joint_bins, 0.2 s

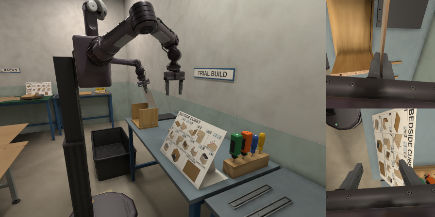R joints 132 56 -129 111 -79 20 50, 446 -288 412, 0 0 -100, 100 0 0, 70. L joints 90 76 -96 99 -67 -8 22, 520 410 319, 31 0 -95, 95 0 31, 2. Torso joints 923. Base. Camera 1 -1123 556, 40 88 -24, 91 -41 0

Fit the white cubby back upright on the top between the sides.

128 128 128 128 128 128 128 162 131 108 129 104 111 137 126 0 128 128 128 128
